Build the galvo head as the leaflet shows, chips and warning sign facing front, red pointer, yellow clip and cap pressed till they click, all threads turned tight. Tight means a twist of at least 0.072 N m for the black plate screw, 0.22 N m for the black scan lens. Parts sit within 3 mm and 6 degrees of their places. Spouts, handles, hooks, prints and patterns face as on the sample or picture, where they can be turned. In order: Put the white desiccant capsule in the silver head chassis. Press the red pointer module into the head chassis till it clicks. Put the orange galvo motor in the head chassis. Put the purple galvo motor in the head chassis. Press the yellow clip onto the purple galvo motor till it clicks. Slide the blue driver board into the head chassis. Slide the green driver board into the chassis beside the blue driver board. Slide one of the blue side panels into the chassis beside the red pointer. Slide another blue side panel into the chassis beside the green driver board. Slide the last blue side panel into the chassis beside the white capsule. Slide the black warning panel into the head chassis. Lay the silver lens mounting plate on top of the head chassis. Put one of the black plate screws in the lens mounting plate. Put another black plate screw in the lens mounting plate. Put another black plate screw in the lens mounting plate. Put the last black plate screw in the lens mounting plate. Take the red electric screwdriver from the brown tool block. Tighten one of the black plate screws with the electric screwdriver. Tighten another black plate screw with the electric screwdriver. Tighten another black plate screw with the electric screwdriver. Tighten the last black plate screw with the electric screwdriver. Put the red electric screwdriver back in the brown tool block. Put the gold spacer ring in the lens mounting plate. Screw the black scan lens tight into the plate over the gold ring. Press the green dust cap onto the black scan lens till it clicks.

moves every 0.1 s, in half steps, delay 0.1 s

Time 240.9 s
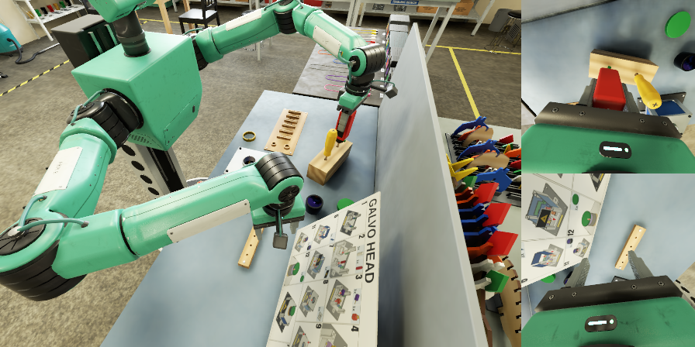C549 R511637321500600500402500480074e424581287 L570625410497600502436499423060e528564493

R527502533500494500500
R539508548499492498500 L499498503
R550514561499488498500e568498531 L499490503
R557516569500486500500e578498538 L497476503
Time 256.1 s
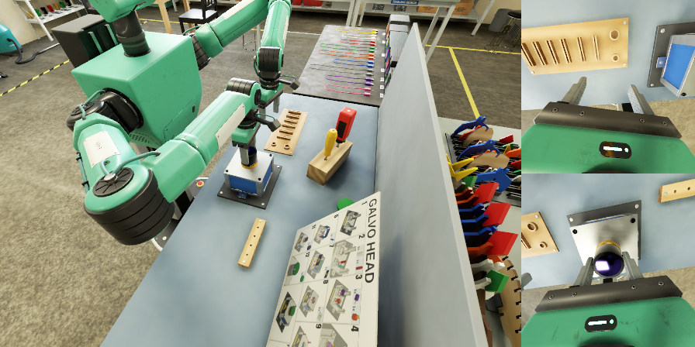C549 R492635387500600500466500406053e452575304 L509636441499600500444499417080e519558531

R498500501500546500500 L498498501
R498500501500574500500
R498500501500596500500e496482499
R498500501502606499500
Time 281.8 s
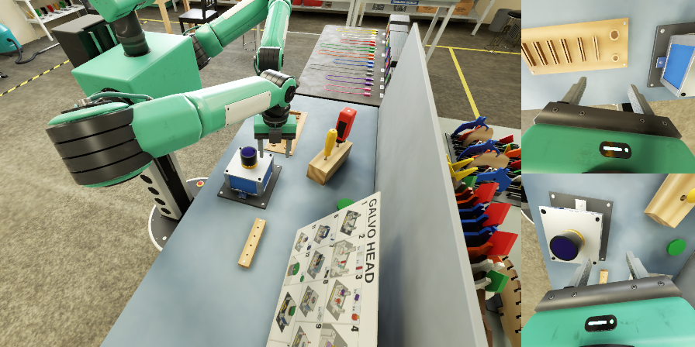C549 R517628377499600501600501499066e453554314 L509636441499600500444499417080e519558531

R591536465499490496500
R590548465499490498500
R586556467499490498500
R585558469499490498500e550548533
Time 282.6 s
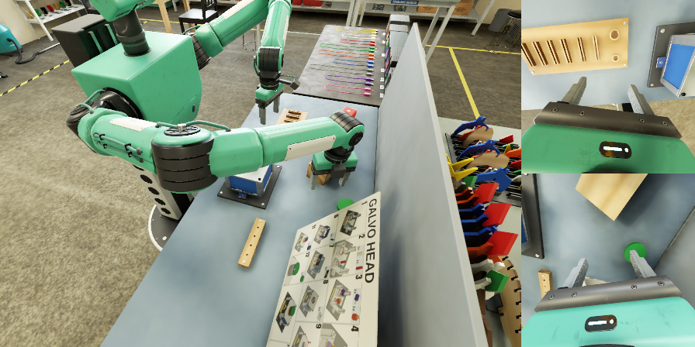C549 R558652362499600501599500514080e474576327 L509636441499600500444499417080e519557531

R570548475499494498500
R549534482499494498500
R528520490
R511508496
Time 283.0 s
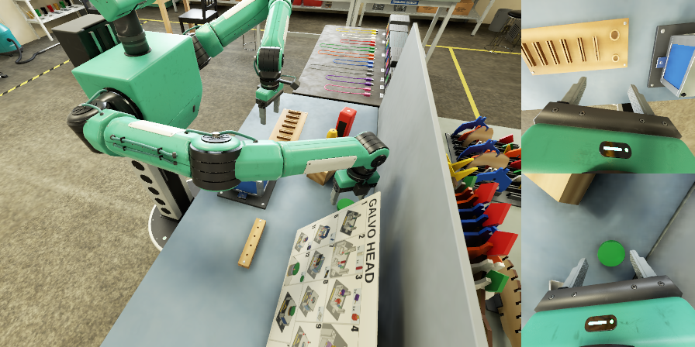C549 R569660357499600501598501518080e481586336 L509636441499600500444499417080e519557531

R502500499
hold
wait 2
R496504499
R494512500
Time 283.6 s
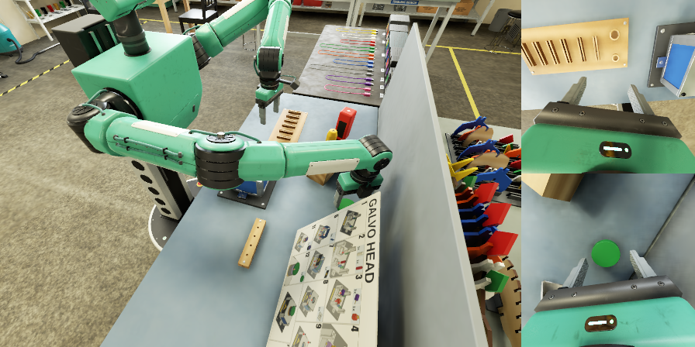C549 R571661357500600501598500518080e481586337 L509636441499600500444499417080e519557531

R491522499
R491528499
R494524500499500498500
R496514499
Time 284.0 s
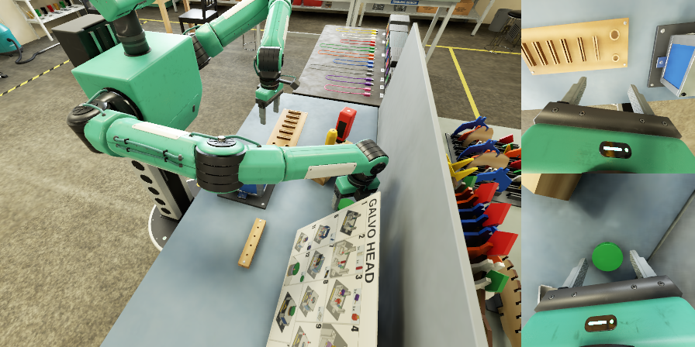C549 R569666357500600501598500518080e481589336 L509636441499600500444499417080e519557531

R497506499
hold
hold
hold
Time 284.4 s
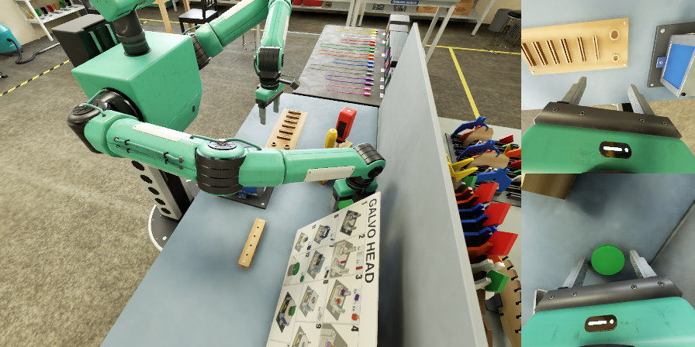C549 R569668357500600500598500518080e481589336 L509636441499600500444499417080e519557531

R496498501500500500460
R496498501500500500460
R498498501502500499460
R497498499502500499490
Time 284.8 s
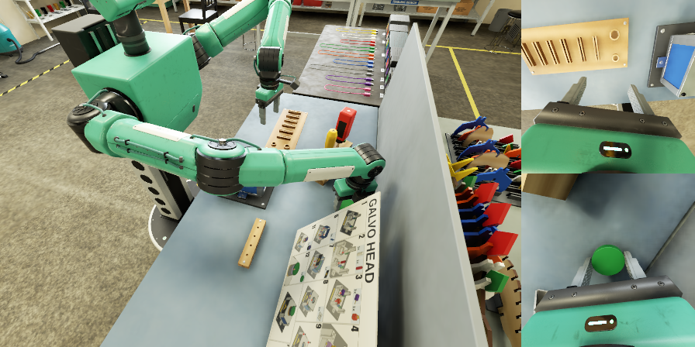C549 R569668357500600501598500518059e481589335 L509636441499600500444499417080e519557531

R497492499500500500490
R497482499500500500490
R494464502
R488446502
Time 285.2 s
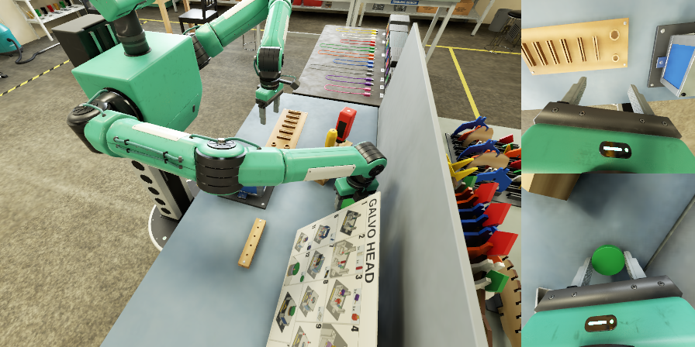C549 R569663357500600501598500518059e480587335 L509636441499600500444499417080e519557531

R475428507500498500500
R457418516500496500500
R442416521500494500500
R430422525501494502500e463438469
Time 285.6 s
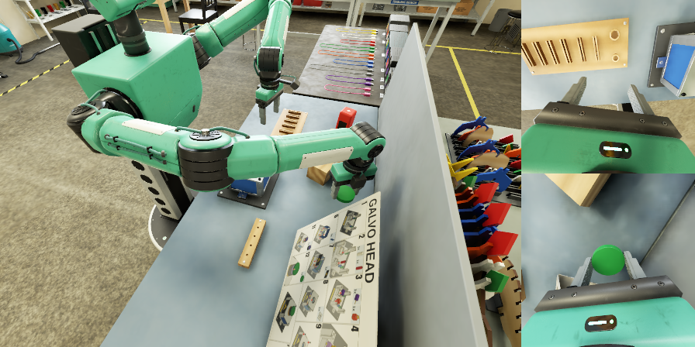C549 R561648360501600501598499521059e474575328 L509636441499600500444499417080e519557531

R423430528501492502500
R417438530501492502500
R410448533501492502500
R402462535501492502500
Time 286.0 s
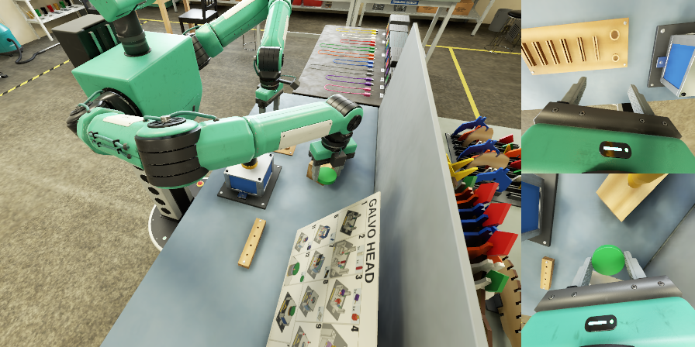C549 R542633368501600501596499528059e464563320 L509636441499600500444499417080e519558531

R400474536501490502500
R399480539501490502500
R399482539501490502500
R397482539501490502500
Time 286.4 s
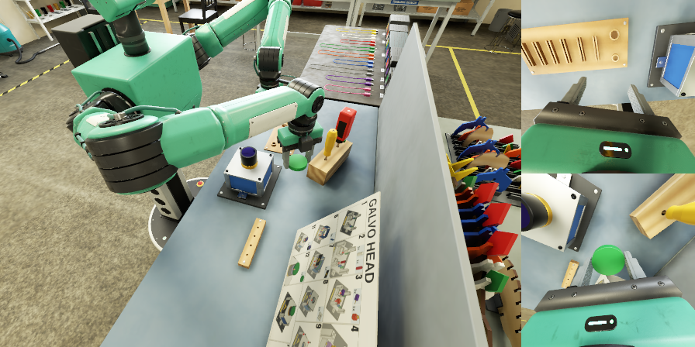C549 R520628376501600501594499535059e454557313 L509636441499600500444499417080e519558531

R397482539501490502500e465474485
R399482539499492503500
R407486536499492503500
R416496532501492502500
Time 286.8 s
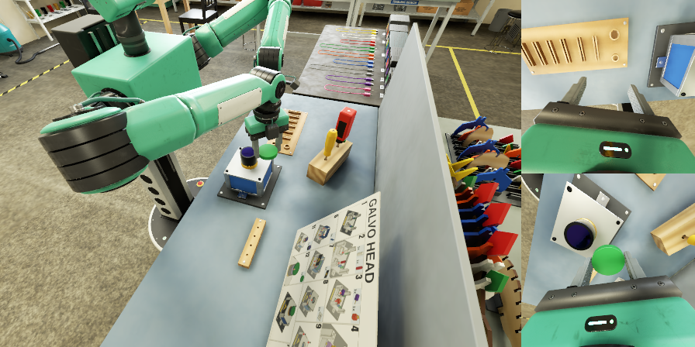C549 R499625384500600500591500541059e447551310 L509636441499600500444499417080e519558531

R434504524503494501500
R457510516501496502500
R476508509
R489504506500498500500
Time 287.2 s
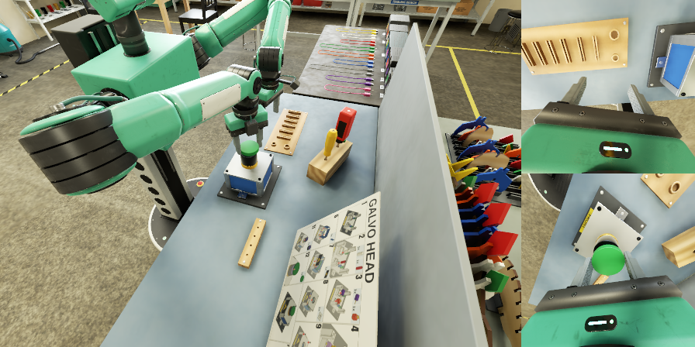C549 R492627387500600501590500543059e445551309 L509636441499600500444499417080e519558531

hold
hold
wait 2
R498504501
R497510503501500497500
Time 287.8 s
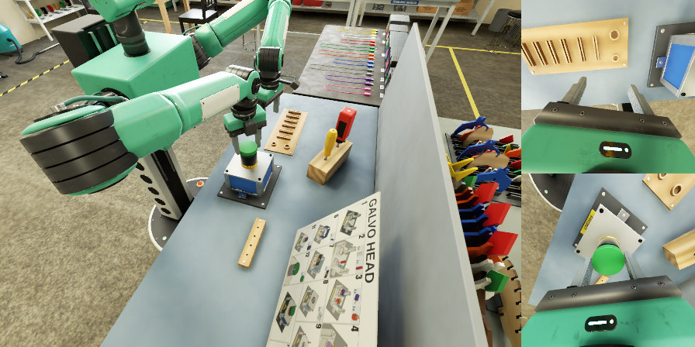C549 R491627387500600501590500544059e445551309 L509636441499600500444499417080e519558531

R497510503
R498508501
R498506501
R498508501
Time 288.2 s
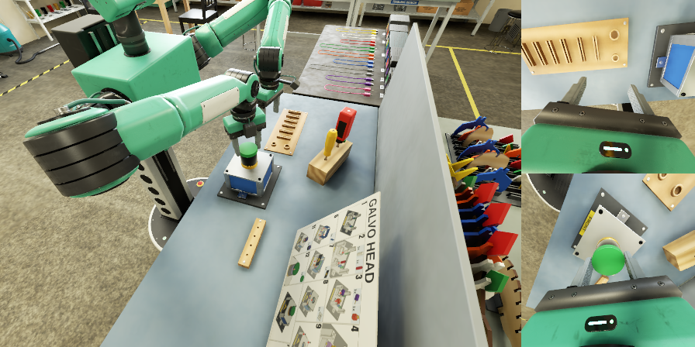C549 R491629388501600501590498544059e446552309 L509636441499600500444499417080e519558531

R498510501
R498510501
R498510501
R498510501
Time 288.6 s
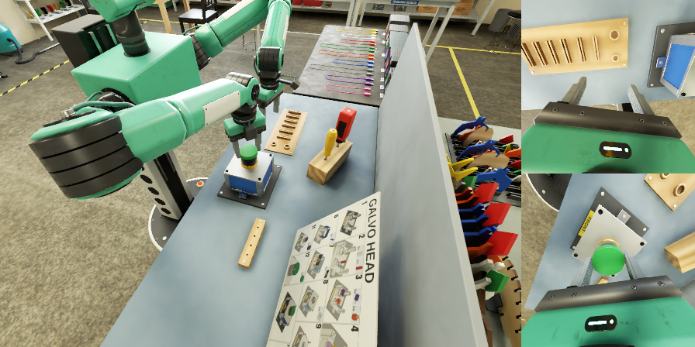C549 R491632388501600501590498544059e446553309 L509636441499600500444499417080e519558531

R498514501
R498518501
R498524501
R498526501
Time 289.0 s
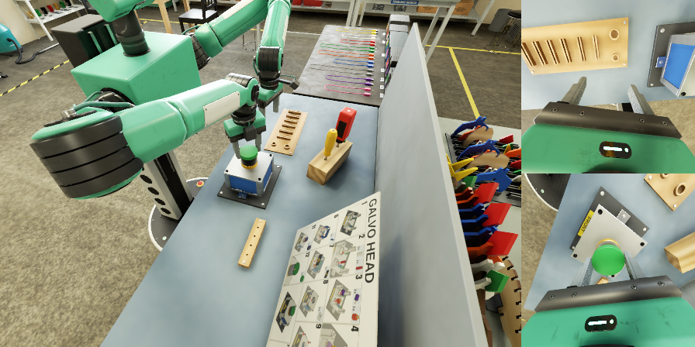C549 R491632388501600501590498544059e447553309 L509636441499600500444499417080e519558531

hold
R498526501
hold
hold
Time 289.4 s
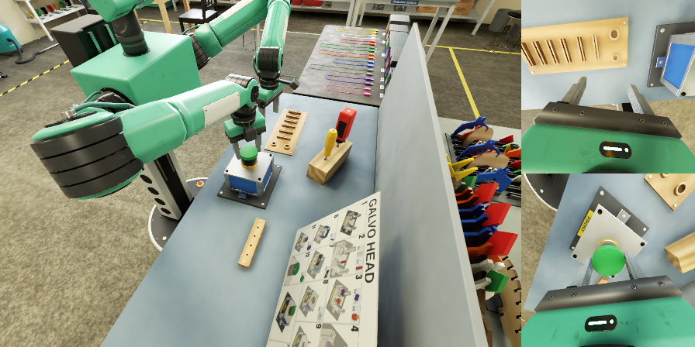C549 R491632388502600501590498543059e447554309 L509636441499600500444499417080e519558531

R498514501
R498506501
R498498501
R498494501
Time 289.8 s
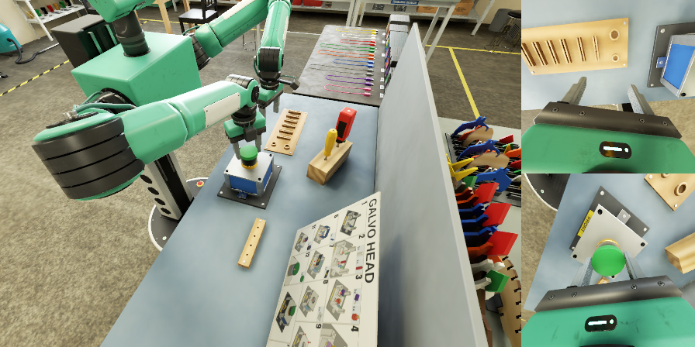C549 R491632388501600501590498544059e447554309 L509636441499600500444499417080e519558531

hold
R498492501
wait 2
R498492501500500500511
hold
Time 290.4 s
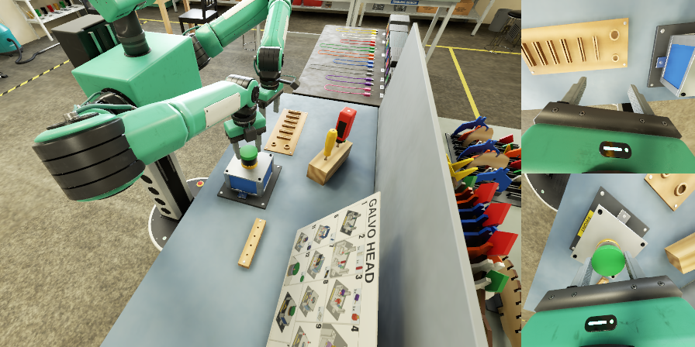C549 R491632388501600501590498544059e447554309 L509636441499600500444499417080e519558531

hold
hold
R498496501
R498486501e497490503
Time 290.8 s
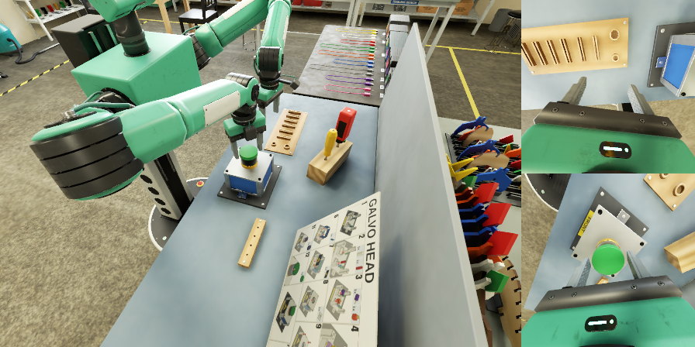C549 R491631388501600501590498544070e446553309 L509636441499600500444499417080e519558531

R496476501
R496468499
R489470493
R477476485
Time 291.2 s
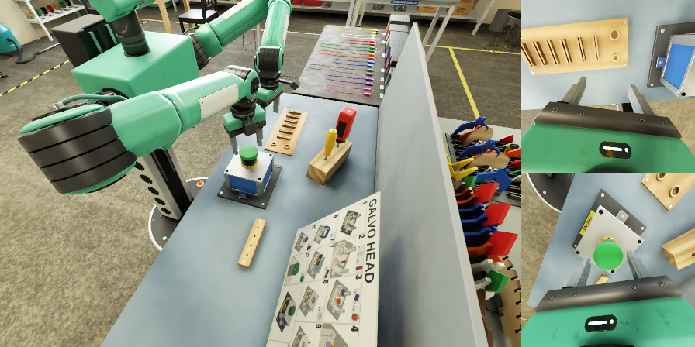C549 R491625387501600501590498544070e444550309 L509636441499600500444499417080e519558531

R460474472
R442466457
R428458447499500503520
R420454444
